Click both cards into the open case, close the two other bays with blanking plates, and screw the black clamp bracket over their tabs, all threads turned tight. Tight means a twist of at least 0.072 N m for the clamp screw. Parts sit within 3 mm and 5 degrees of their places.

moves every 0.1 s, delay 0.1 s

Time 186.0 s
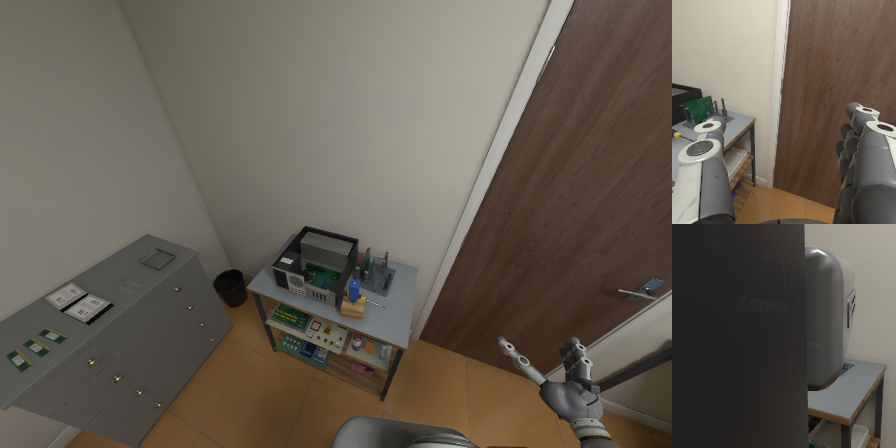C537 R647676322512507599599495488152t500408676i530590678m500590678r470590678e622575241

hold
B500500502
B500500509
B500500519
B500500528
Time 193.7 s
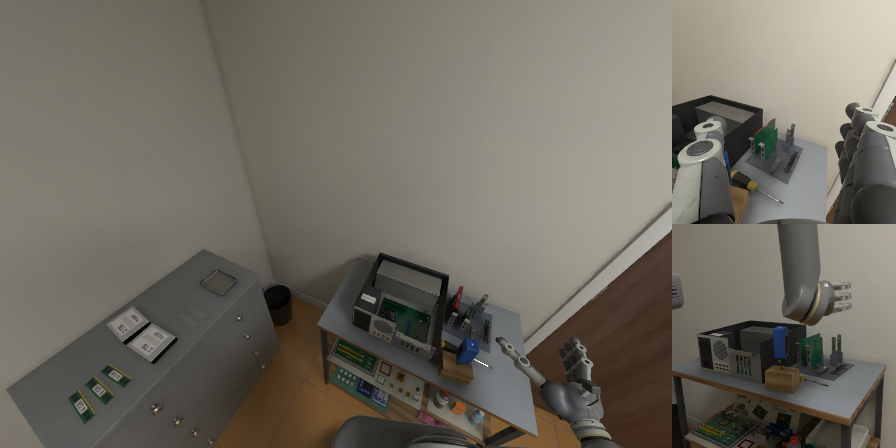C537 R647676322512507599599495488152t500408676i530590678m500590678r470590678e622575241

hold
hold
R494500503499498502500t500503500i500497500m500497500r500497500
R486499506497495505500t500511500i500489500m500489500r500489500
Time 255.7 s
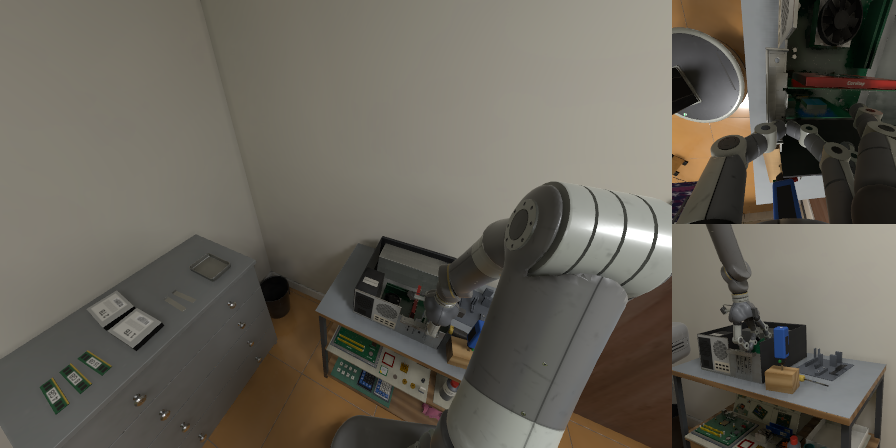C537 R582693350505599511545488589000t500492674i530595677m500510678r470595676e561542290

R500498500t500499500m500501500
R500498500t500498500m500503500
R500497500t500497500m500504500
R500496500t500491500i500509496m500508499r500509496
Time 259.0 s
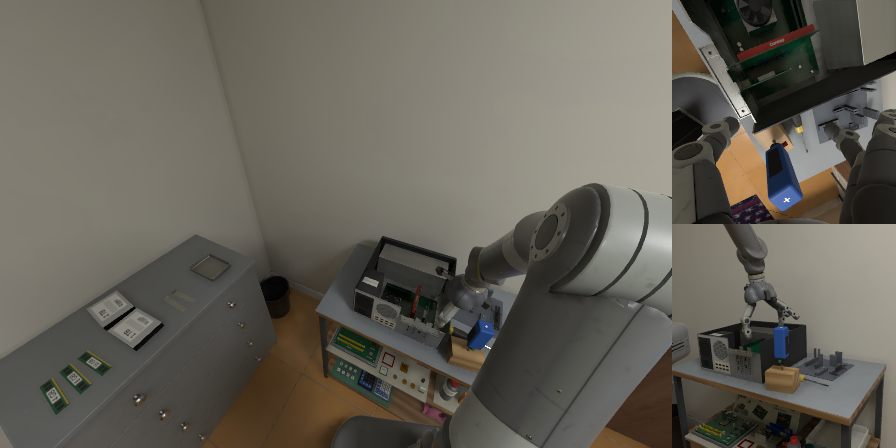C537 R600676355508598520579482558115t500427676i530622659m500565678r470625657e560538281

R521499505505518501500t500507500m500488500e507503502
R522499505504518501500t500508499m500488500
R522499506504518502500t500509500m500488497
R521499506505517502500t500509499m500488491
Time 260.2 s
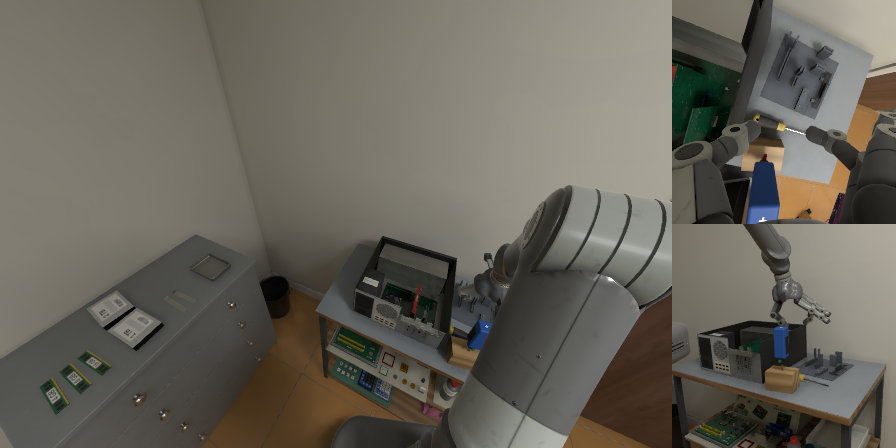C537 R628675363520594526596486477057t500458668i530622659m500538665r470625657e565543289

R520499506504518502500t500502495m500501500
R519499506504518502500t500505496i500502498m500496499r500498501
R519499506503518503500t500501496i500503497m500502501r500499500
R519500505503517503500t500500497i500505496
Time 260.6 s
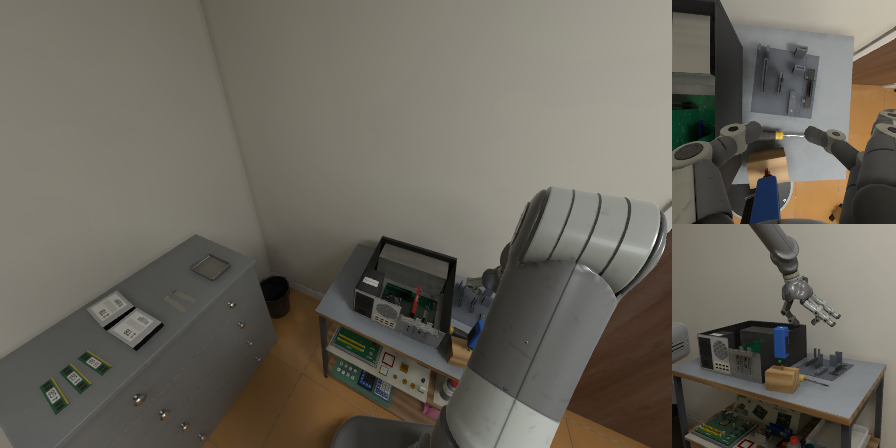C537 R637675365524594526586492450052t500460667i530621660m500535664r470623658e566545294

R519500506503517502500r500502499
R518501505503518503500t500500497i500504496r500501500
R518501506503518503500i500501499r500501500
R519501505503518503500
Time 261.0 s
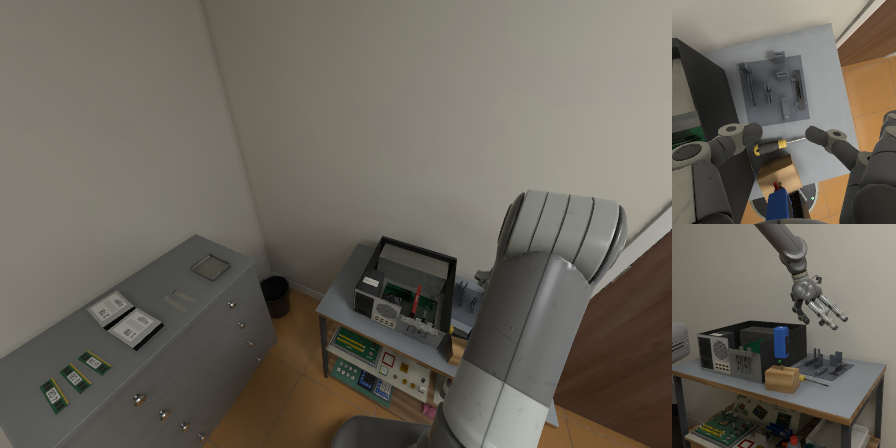C537 R645675368525594523570499428055t500460664i530625657m500538665r470625657e567549301

R518501505503517503500
R517502505503517503500
R517503505503518503500
R517505505502518503500
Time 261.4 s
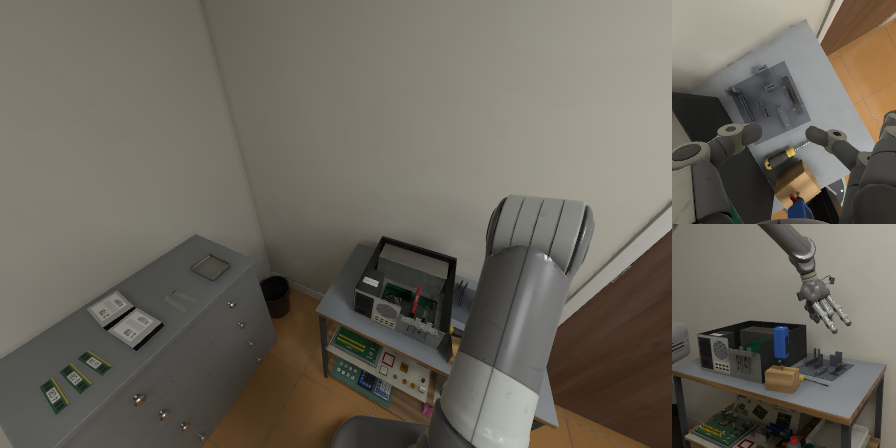C537 R653676370526594520547505412055t500460663i530625657m500538665r470625657e569555307

R516507505501518503500
R514509505501518503500
R513511505501518502500
R513513504501518502500
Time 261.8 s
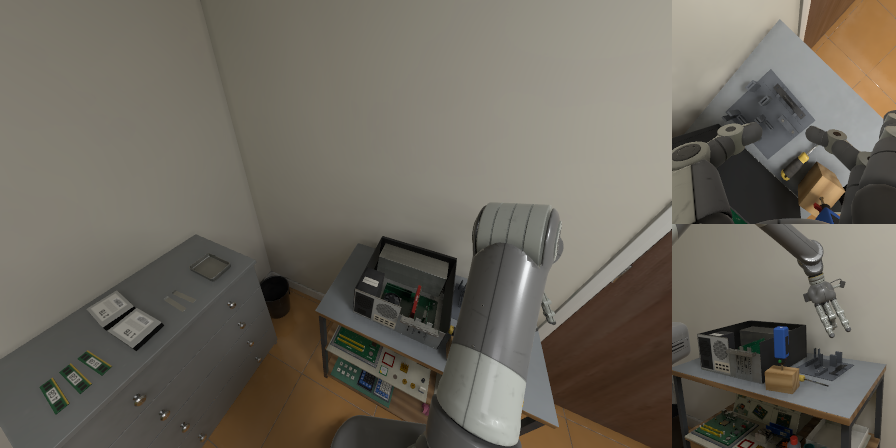C537 R660679372526595514520509402055t500460663i530625657m500538665r470625657e570562315

R512515504500518502500
R511517503500517502500e507523516
R509519503499517503500e508525515
R508522503499518503500
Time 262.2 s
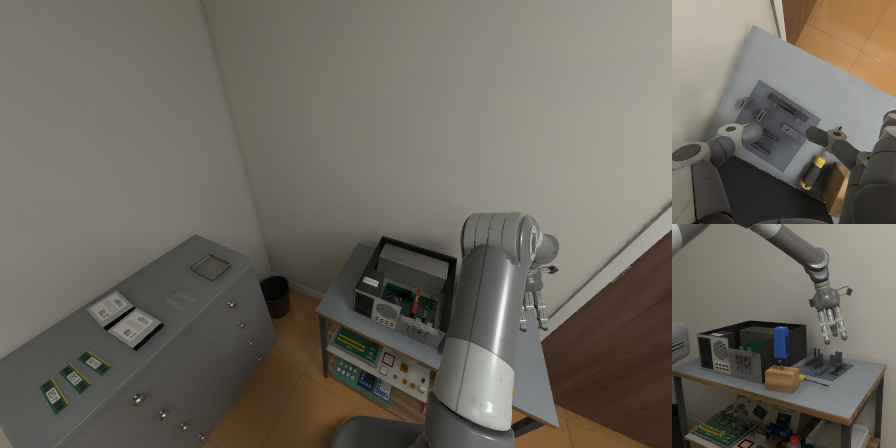C537 R665686373526596507492509401055t500460663i530625657m500538665r470625657e572572323

R507525503498518502500
R506527503497517502500
R505528502497517502500
R504531501497517503500
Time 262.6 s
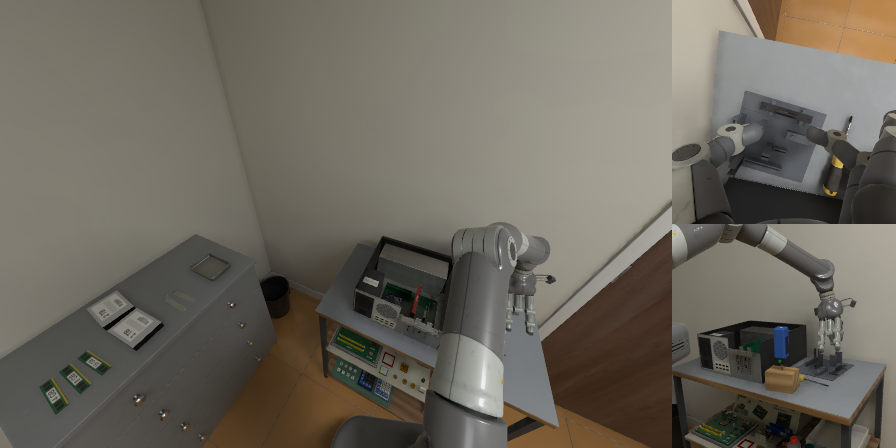C537 R668697375522598496465504407055t500460663i530625657m500538665r470625657e575586331

R503532501497516502500
R502527501498510501500
R501519500
R500509499
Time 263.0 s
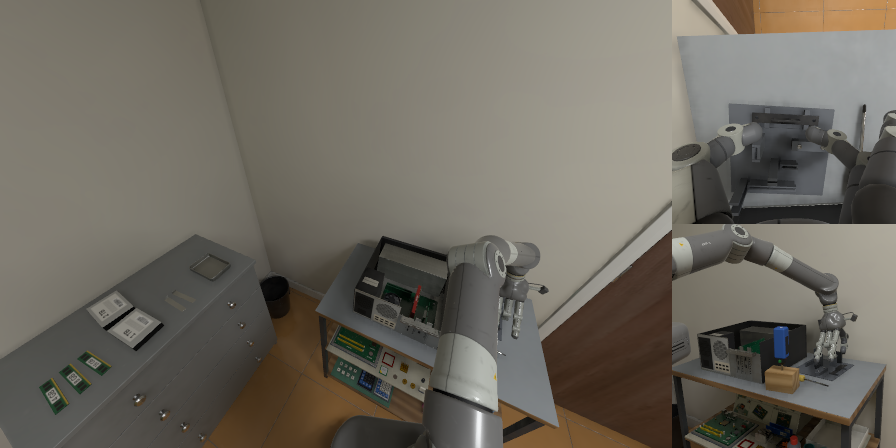C538 R669710375518598488447499415055t500460663i530625657m500538665r470625657e580602335

hold
hold
R499506500500500500500
R500513499
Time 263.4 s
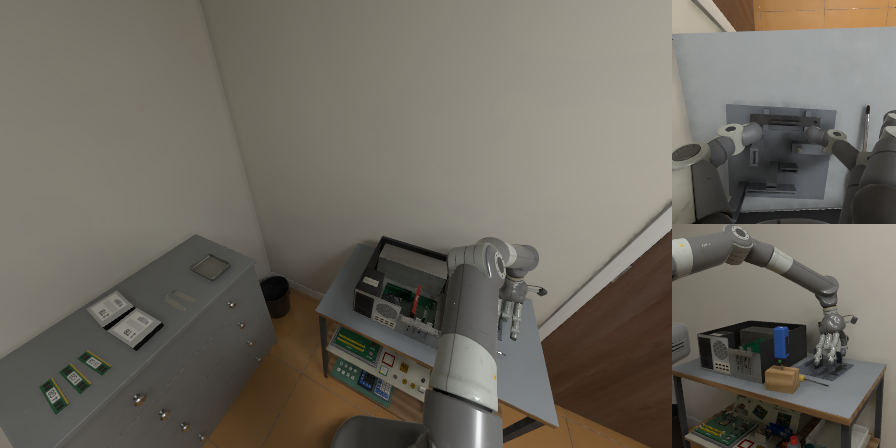C537 R669712375518598489447500415055t500460663i530625657m500538665r470625657e580603335

R500521498
R500524498
R499520498
R500513499
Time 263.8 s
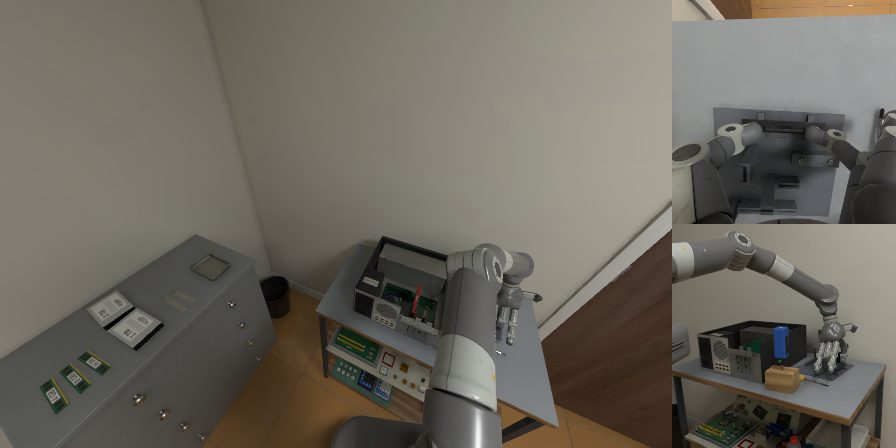C537 R669721374518598489447500415055t500460663i530625657m500538665r470625657e581608336

R499506500
R499503499
hold
Rt500499501
Rt500502498m500496495
Rt500504496m500495495
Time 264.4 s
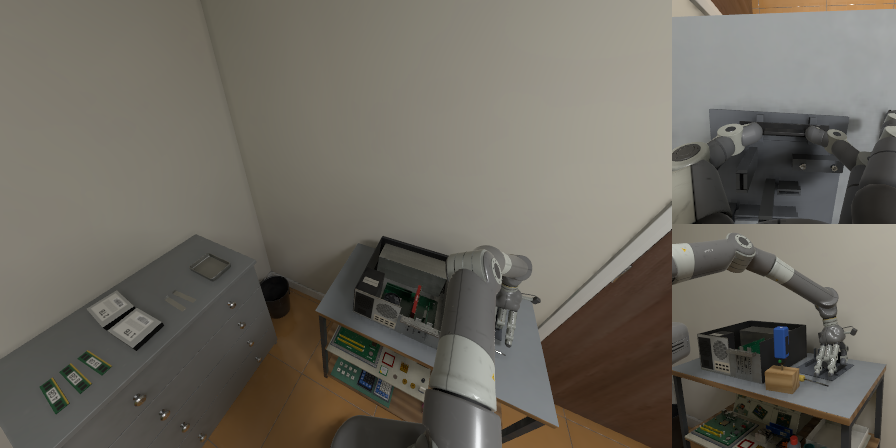C537 R669723374518598489447500415055t500460663i530625657m500538665r470625657e582610336

Rt500505496
Rm500501501
Rt500501502i500498502m500495499r500499501
Rt500504502i500494505m500488497r500495504
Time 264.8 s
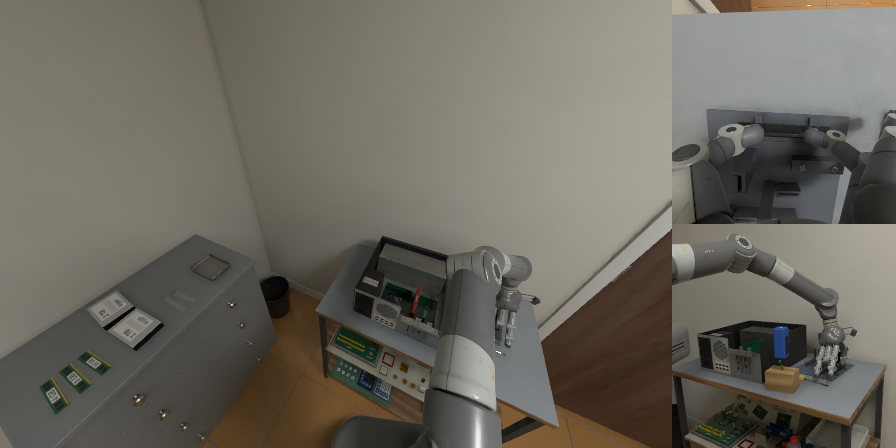C537 R669723374518598489447500415049t500463659i530625657m500535661r470625657e581610336

R500500500t500507501i500493506m500482494r500491507
Rt500509499i500493506m500485494r500492507
Rt500509496i500492506m500486493r500492506
Ri500492506r500492506
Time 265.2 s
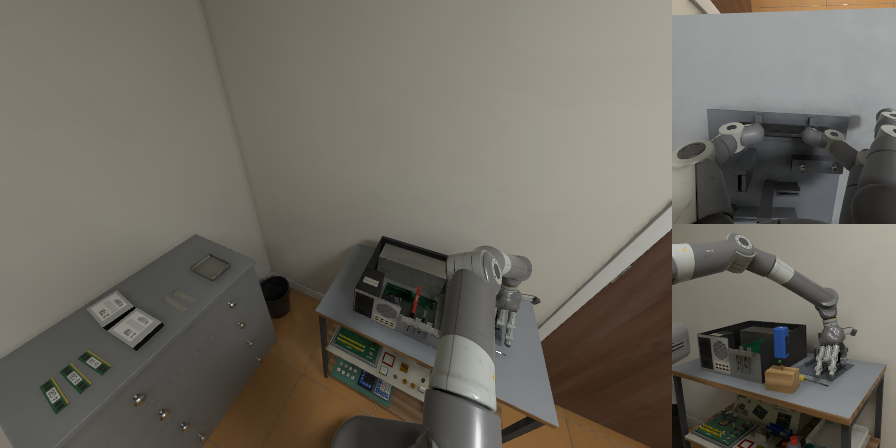C537 R669723374518598489447500415047t500463661i530619662m500533661r470618663e582610336

Ri500492506r500492506
Rt500509497i500492505r500492505
Ri500492505r500493505
Ri500495503r500497502
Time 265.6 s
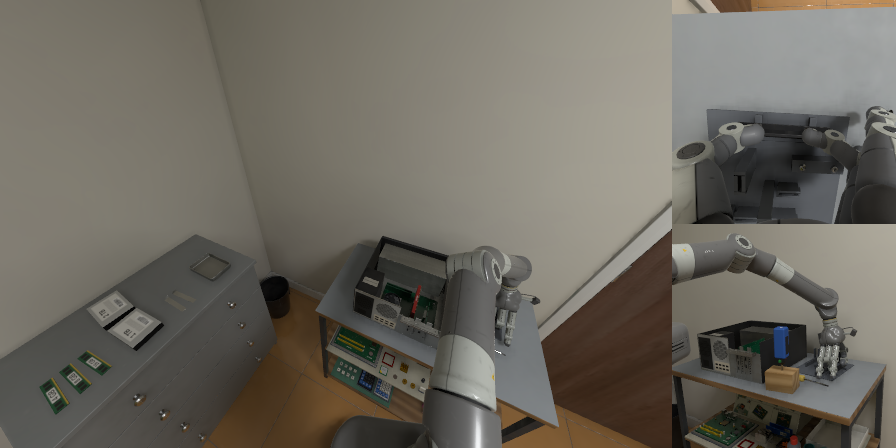C537 R669723374518598489447500415046t500463660i530610669m500533660r470609669e582610336

R500499500i500495503r500497502
R500494500i500495502r500502499
R500487500
R498475500
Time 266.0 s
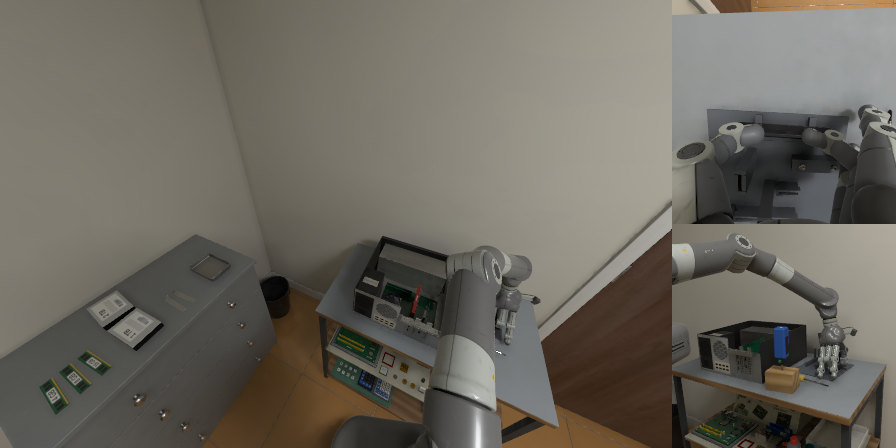C537 R669723374518598489447500415046t500463660i530603673m500533660r470603674e581610336

R497466499i500495502m500487495
R497471499
R497482498
R498491499
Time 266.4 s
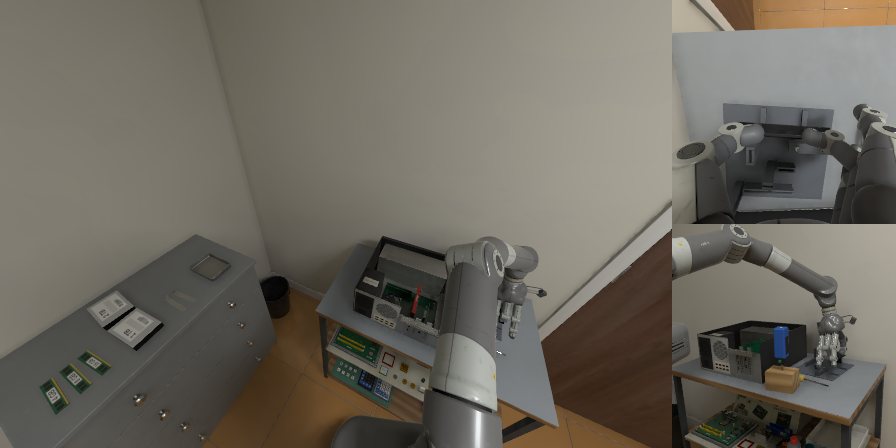C537 R668711374518598489447500415046t500463660i530597675m500533660r470606671e579602336

R499495499500501500500
R499498500
hold
hold
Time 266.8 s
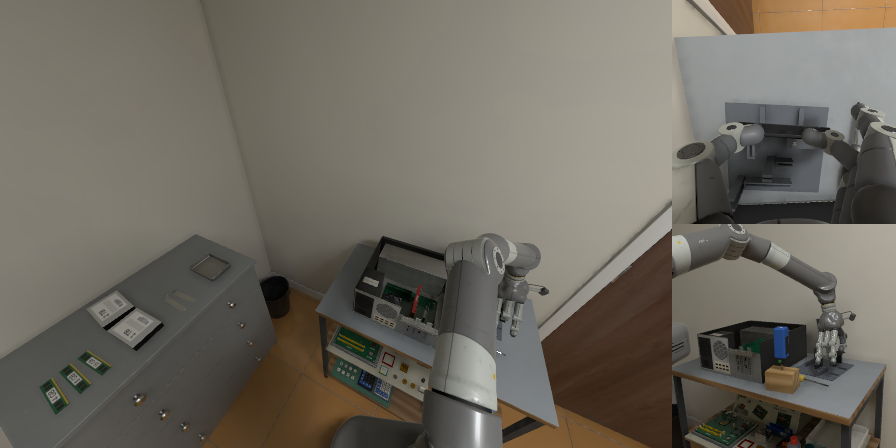C537 R667708373518598489447500415046t500463660i530596676m500533660r470606671e577599335

hold
R500499500i500506497m500487496r500503498
Ri500509495
Ri500509495
Ri500509495r500503498
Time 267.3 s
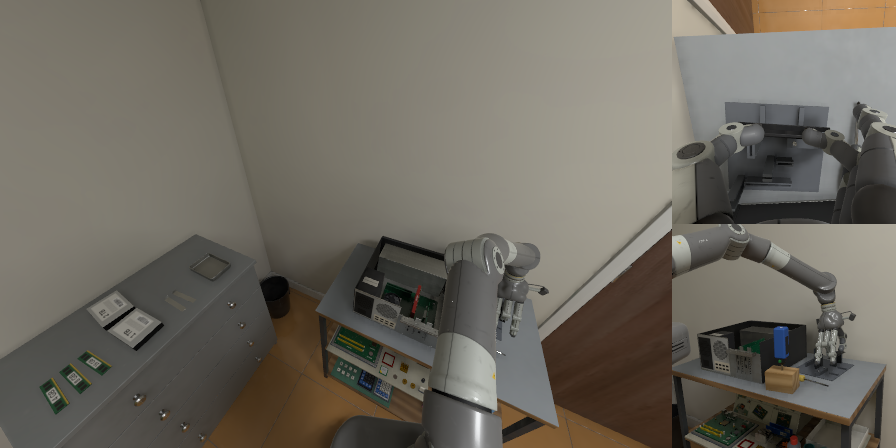C537 R667708373518598489447500415046t500463660i530600674m500533660r470607671e577599335

Ri500509495r500503498
Ri500509495r500503498
Ri500509494r500503498
Ri500508494r500503498
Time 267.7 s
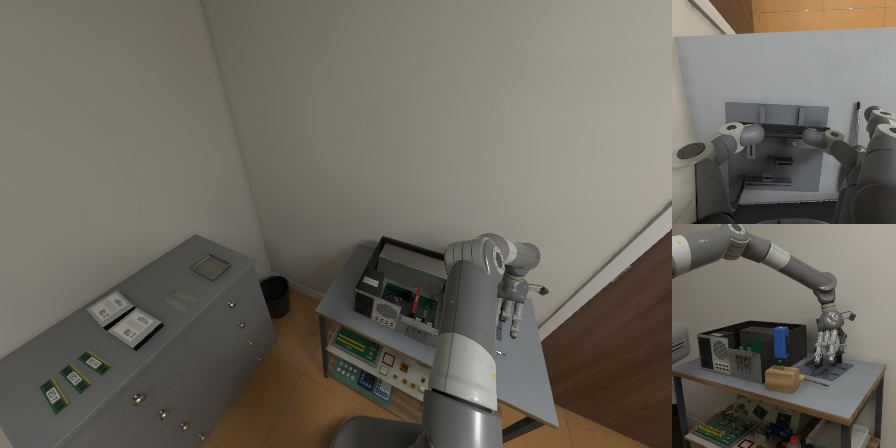C537 R667708373518598489447500415046t500463660i530611668m500533660r470610669e577599335

hold
hold
R500492500500498501500
R499483500500496501500
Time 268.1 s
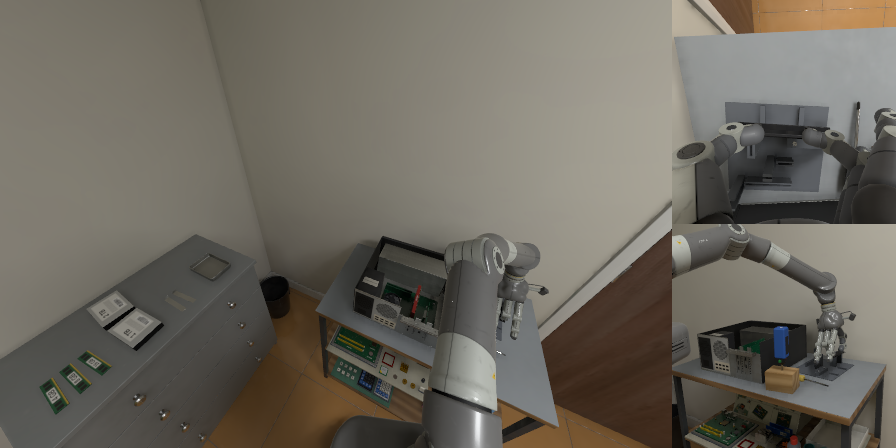C537 R667708373518598489447500415046t500463660i530618662m500533660r470613667e577599335

R498468499500494501500
R497457499500492501500
R495449499500490501500
R493447497499488501500
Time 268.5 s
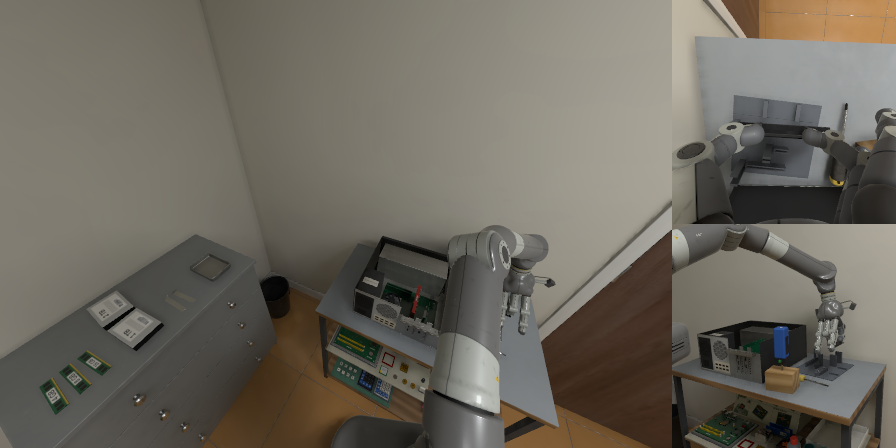C537 R667695373517598491455500411046t500463660i530619662m500533660r470613667e576591332

R489447496499487502500
R485449496499486502500e490462480
R479453495500484502500e486461478
R473460493500482502500e481463477
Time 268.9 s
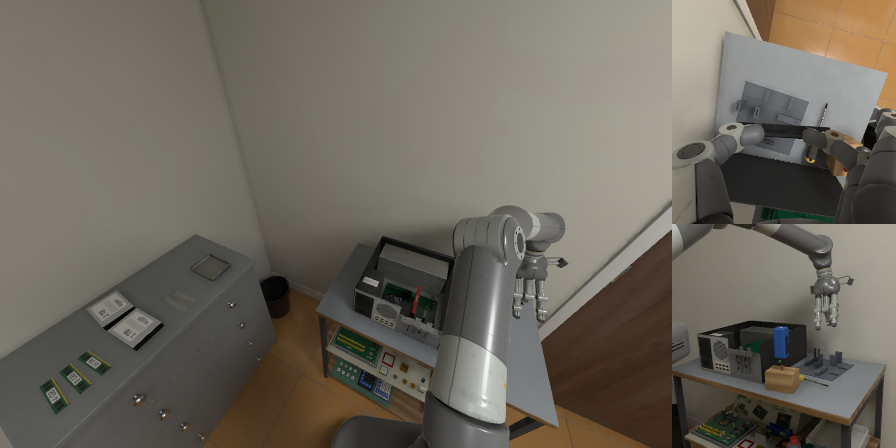C537 R662672372517598494474499404046t500463660i530619662m500533660r470613667e571574325

R467471492499481502500
R462482492499482502500
R459490490499482502500
R458494489500482501500
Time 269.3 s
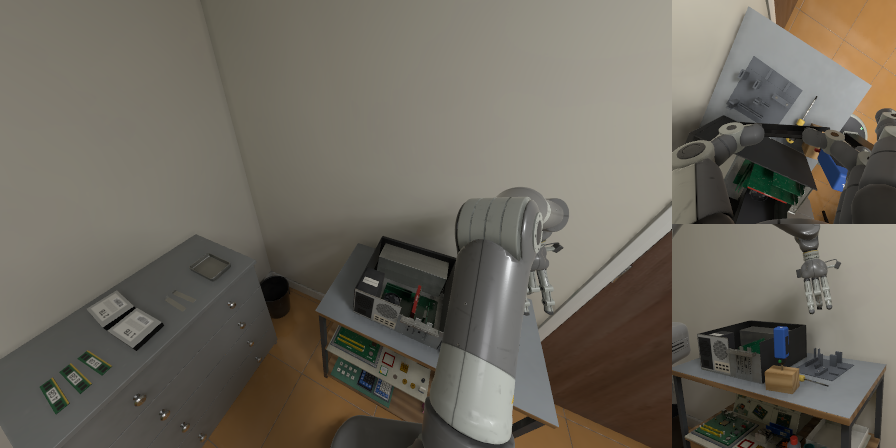C537 R648659369516599499502499400046t500463660i530619662m500533660r470613667e561558314

R456497489500482501500
R454499489499482501500
R453500489499482501500
R452500489500482501500
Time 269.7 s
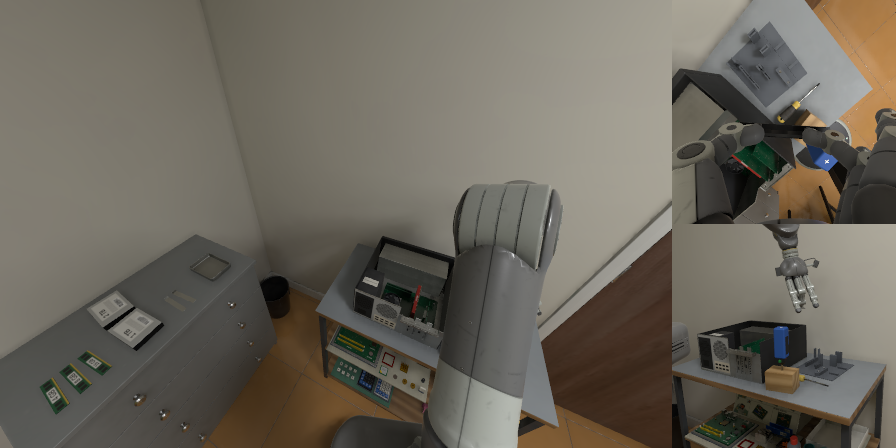C537 R628657364515599503530499405046t500463660i530619662m500533660r470613667e551547302

R451499488500482501500
R450500488500481501500
R449501488500481500500
R449502488500482500500
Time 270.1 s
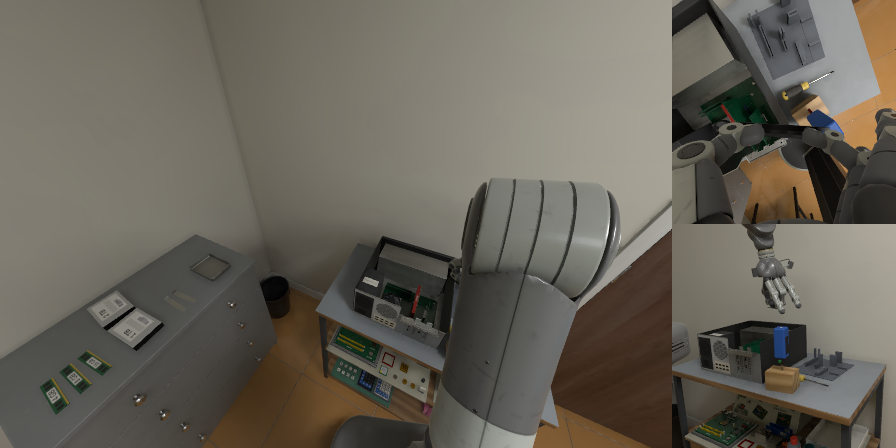C537 R606657359513599508556499417046t500463660i530619662m500533660r470613667e545538287

R451507488500482500500
R455514489500482500500
R461526491501482500500
R468536493501483499500
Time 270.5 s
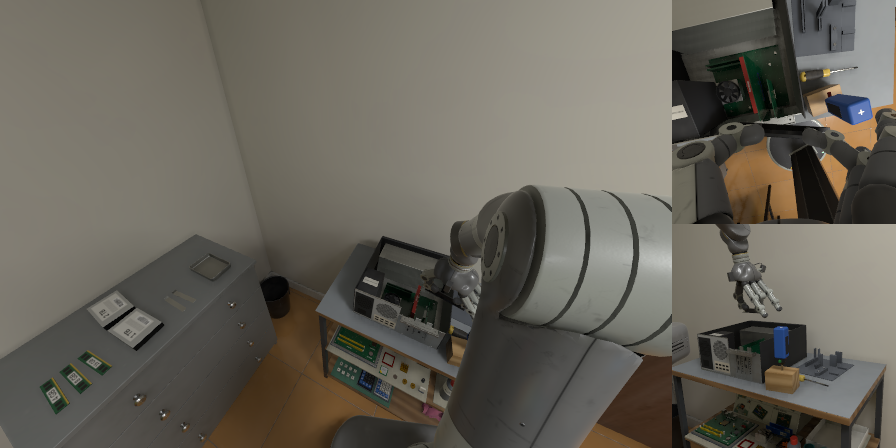C537 R585661354511599512577499437046t500463660i530619662m500533660r470613667e542534274

R480543495500486499500
R489544497500489500500
R496534499501494500500
R500521499
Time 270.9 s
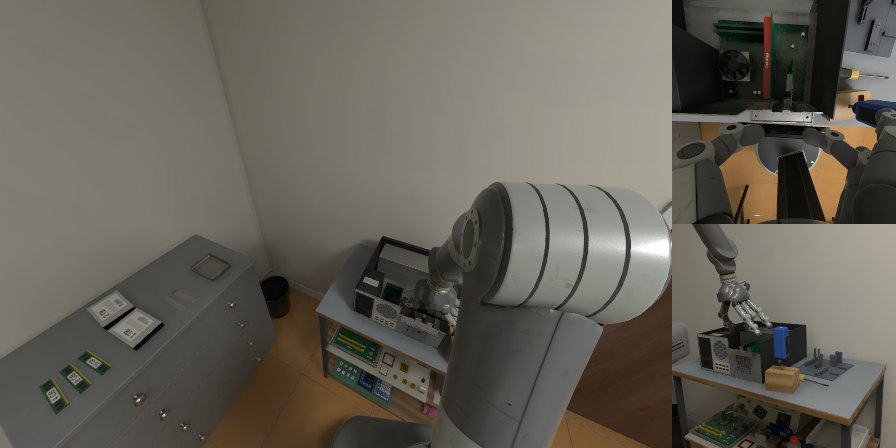C537 R574678352509598515590498456046t500463660i530619662m500533660r470613667e541536282

R501509499
hold
R500500500
hold
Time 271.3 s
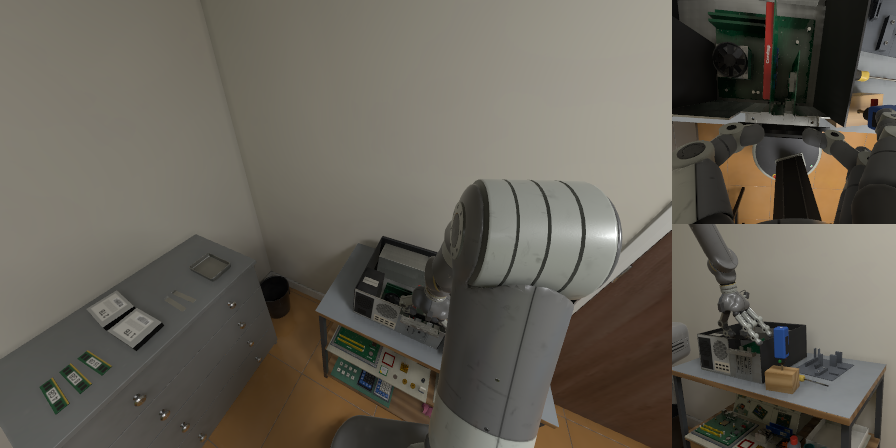C537 R574684351509598516590498457046t500463660i530619662m500533660r470613667e541538286

hold
R500505500
R500511500
R500518500
R500522500
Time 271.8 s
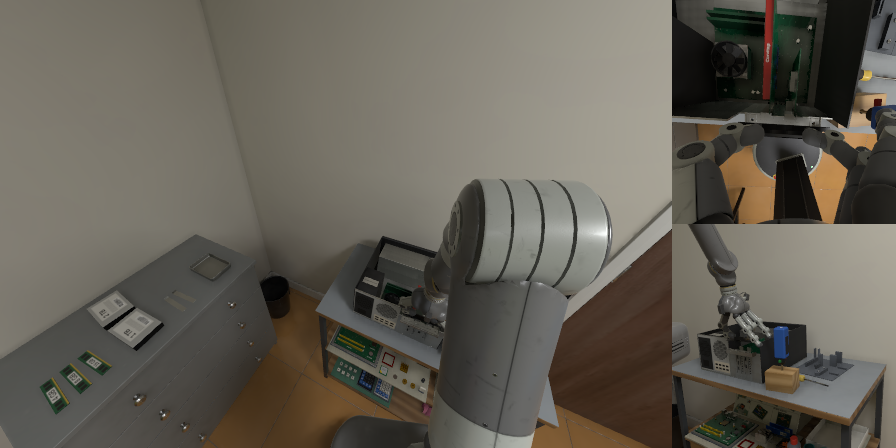C537 R574687352509598516590498457046t500463660i530619662m500533660r470613667e541539289

R500520500
R500514500
R500509500
R500505500
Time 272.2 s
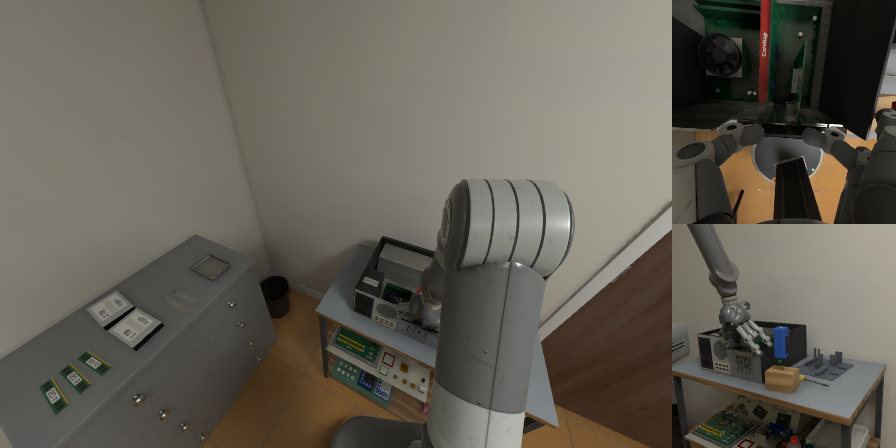C537 R574695352509598516590498457046t500463660i530619662m500533660r470613667e543542296

R500502500
hold
hold
Rt500504499i500503498m500493498r500502499
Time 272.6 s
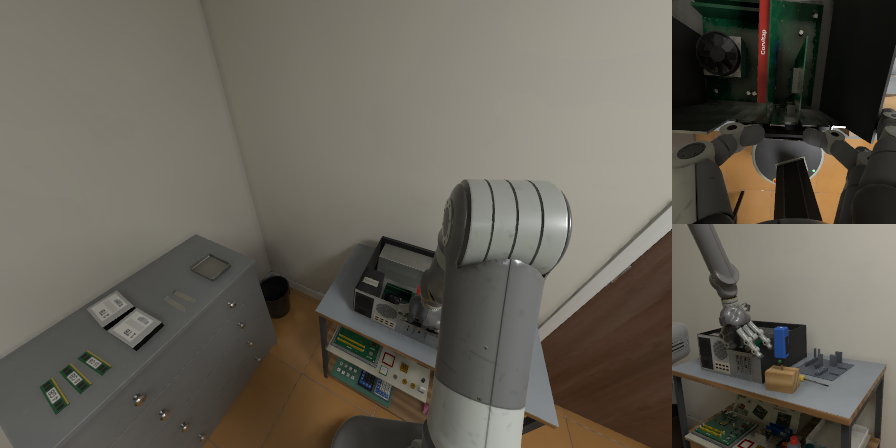C537 R574696352509598516590499457046t500464660i530619661m500533661r470613667e544543297

R499500500t500499500i500499500m500499500r500501500
R499499500t500499501i500499500m500501500r500499500
Rt500497505i500498501m500502501r500499500
R500498500t500498504m500502501
R500496500m500501501r500498502
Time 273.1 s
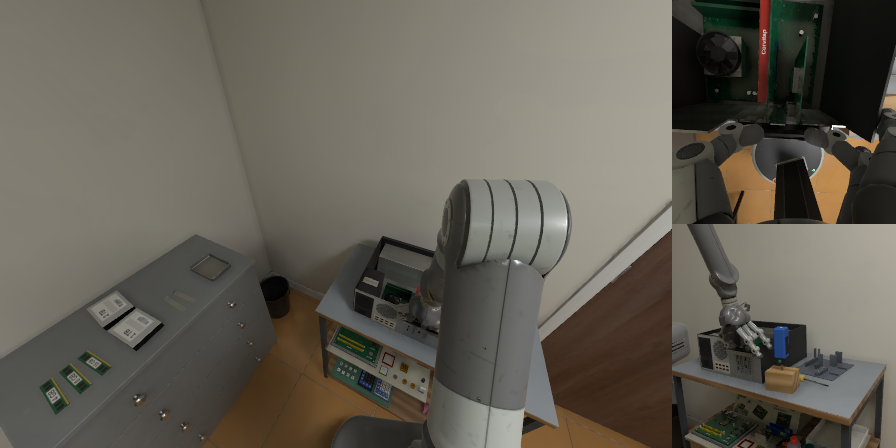C537 R574696352509598516590499457050t500463660i530618661m500536661r470612667e544543297

R500491500
R501483501t500500499i500501500m500501503r500501500
R501469500i500503498m500501502r500508494
R502456500499501501500t500500498i500504497r500507495
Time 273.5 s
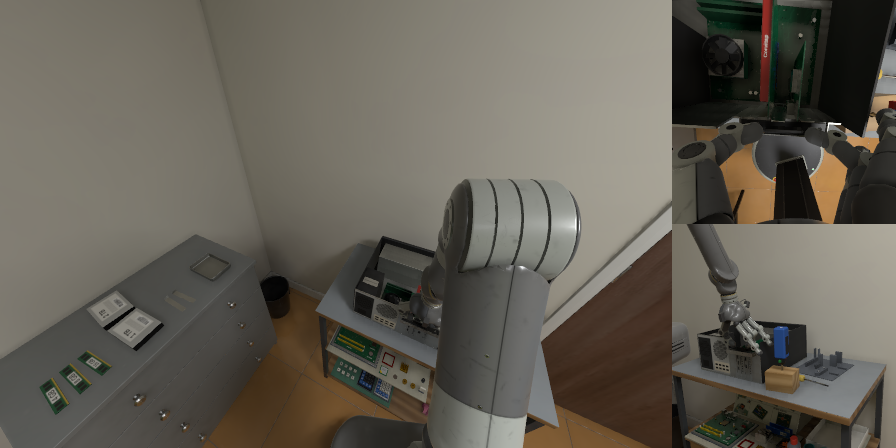C537 R574692352509598516590499457053t500461664i530619661m500537663r470611668e542541293

R504449501499502501500i500504497
R508447501500503501500r500506495
R513447502500503501500r500507494
R519449503501504501500
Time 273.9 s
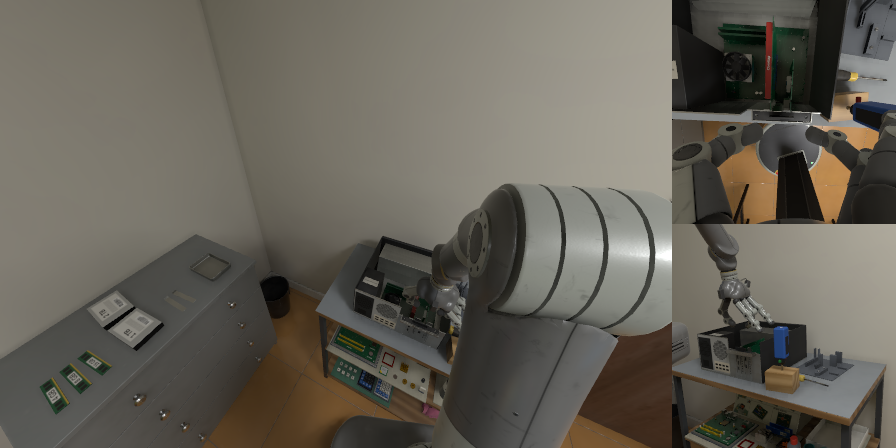C537 R576670352508598516589500455053t500461662i530624657m500538664r470618663e541534275

R529457505502504500500
R539466507502504499500i500500499r500502498
R548480509503505498500
R552492510504505497500i500501499
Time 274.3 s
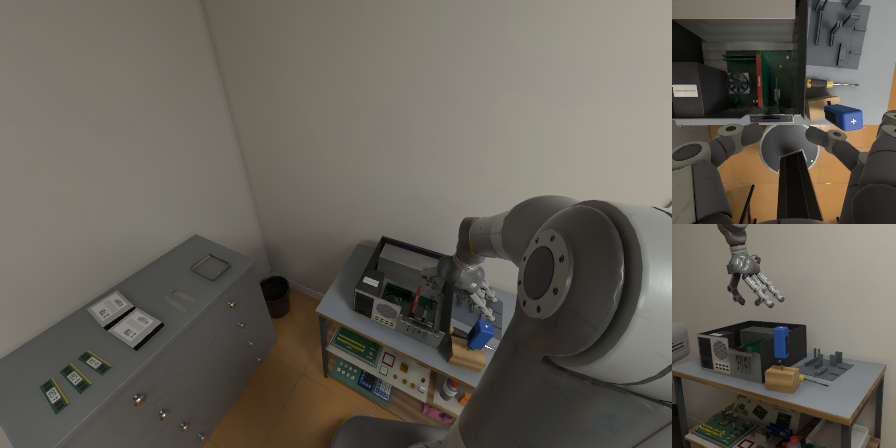C537 R588651354509598519586501449053t500461662i530624658m500538664r470624658e544532266

R554498510504505497500r500502498
R554499509503505497500
R554501509502506498500
R554503510501506498500
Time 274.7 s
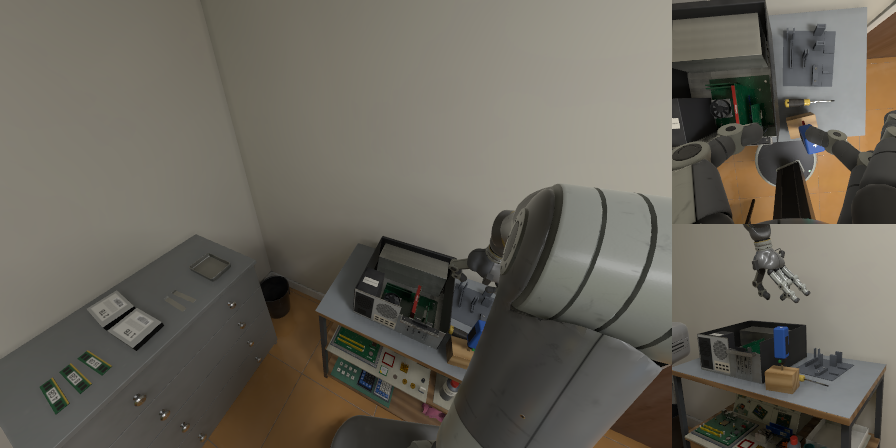C537 R612649358514596522582501443053t500461662i530625656m500538664r470623659e547535276

R553508510500506499500
R550515509499506500500
R541529507498505502500
R530542506496504503500
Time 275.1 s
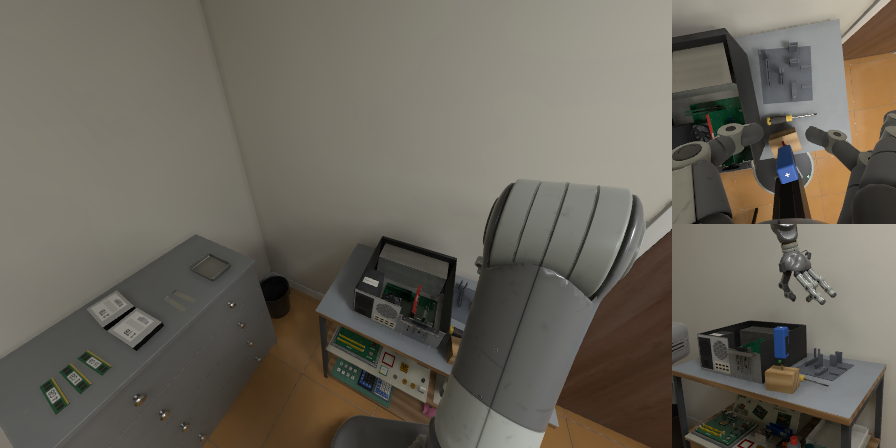C537 R635652362517597520577500436053t500461662i530625657m500538664r470623659e555542293

R521550505495504504500e527529534
R514553504495504504500
R510554502496503504500
R506555502496502504500
